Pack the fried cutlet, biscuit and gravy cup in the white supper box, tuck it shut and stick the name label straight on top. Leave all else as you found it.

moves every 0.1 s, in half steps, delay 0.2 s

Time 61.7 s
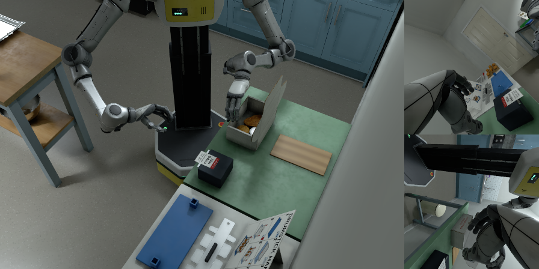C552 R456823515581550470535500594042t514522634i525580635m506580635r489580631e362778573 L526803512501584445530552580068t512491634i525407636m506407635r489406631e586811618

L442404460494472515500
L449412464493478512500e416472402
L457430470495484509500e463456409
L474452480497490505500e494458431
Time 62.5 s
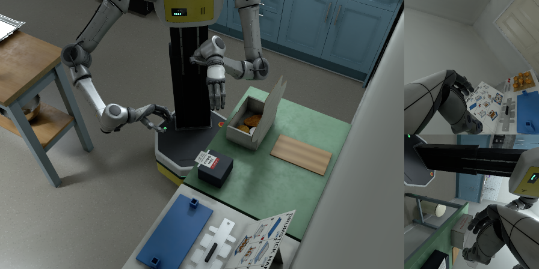C552 R456823514581550470535500594042t514522634i525580635m506580635r489580631e362778573 L507772497505579439494561579068t512491634i525407636m506407635r489406631e556807586

hold
hold
L503500502
hold
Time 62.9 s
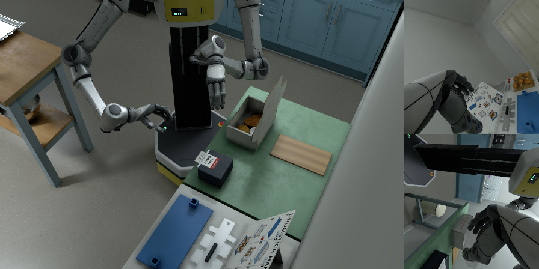C552 R456823515581550470535500594042t514522634i525580635m506580635r489580631e362778573 L507772497505579439494562579068t512491634i525407636m506407635r489406631e556807586

hold
hold
hold
B500497505
B501492514
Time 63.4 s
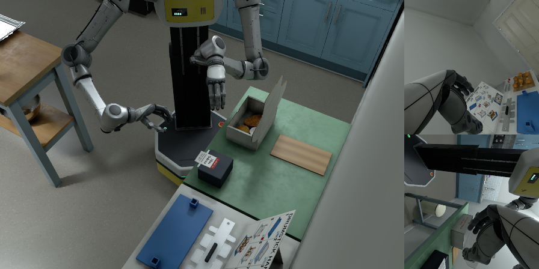C552 R456823515581550470535500594042t514522634i525580635m506580635r489580631e362778573 L507772497505579439494562579068t512491634i525407636m506407635r489406631e556807586

B503486524
B504480534
L498500499 B504475543
B505470551
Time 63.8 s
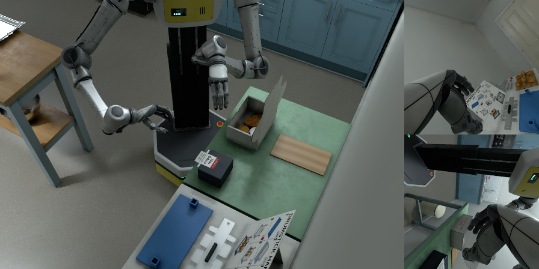C552 R459823513583550474530500595042t514522634i525580635m506580635r489580631e362778564 L511772498508579439490562578068t512491634i525407636m506407635r489406631e555807589

B507465559
B508461566
B509459571
B509456576
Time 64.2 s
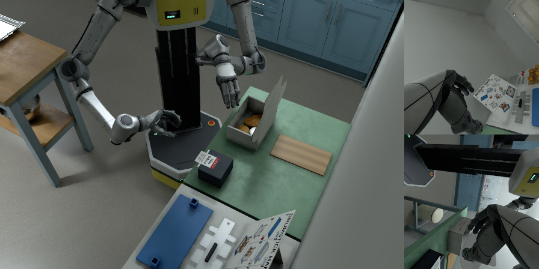C552 R468823508586550486516500599042t514522634i525580635m506580635r489580631e364778547 L521772501516579440479562576068t512491634i525407636m506407635r489406631e553807596

B510454578
B510453581
B510453581
B510453580
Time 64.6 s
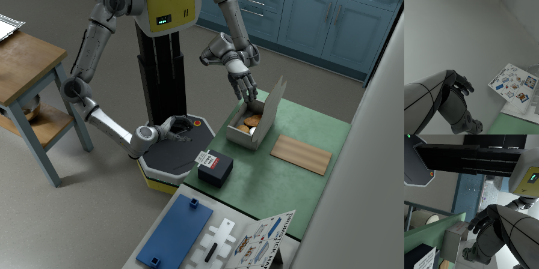C552 R483823503587550505494500600042t514522634i525580635m506580635r489580631e373778518 L536772507529579446463562570068t512491634i525407636m506407635r489406631e546807608

B510455578
B510456575
B509459570
B508463564
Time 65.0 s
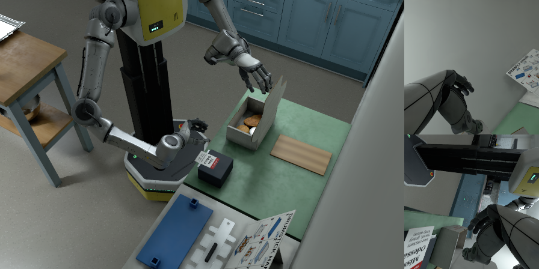C552 R500823501583550526470500595042t514522634i525580635m506580635r489580631e390778490 L551772518541579454447562559068t512491634i525407636m506407635r489406631e536807618

B506467558
B505471550
B504476541
B503481531
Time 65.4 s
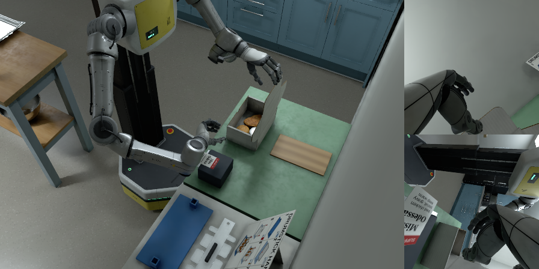C552 R514823502576550541452500588042t514522634i525580635m506580635r489580631e408778470 L561772529549579463437562547068t512491634i525407636m506407635r489406631e527807625

B502487522
B502493512
hold
hold
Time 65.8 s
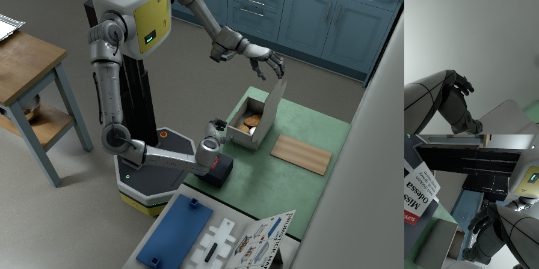C552 R521823504572550549444500583042t514522634i525580635m506580635r489580631e419778462 L564772536553579468433562541068t512491634i525407636m506407635r489406631e521807628

hold
hold
hold
hold
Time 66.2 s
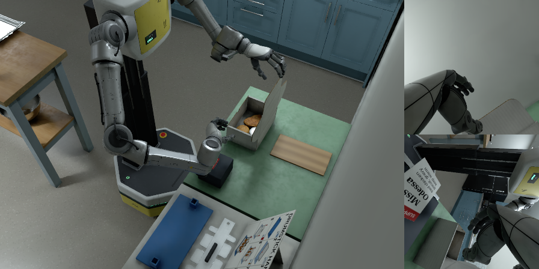C552 R522823505571550549443500582042t514522634i525580635m506580635r489580631e420778461 L565772537553579468432562540068t512491634i525407636m506407635r489406631e521807628

hold
hold
hold
R516508528 L503504502502500501500t501497500i500502500m500503500r500504500
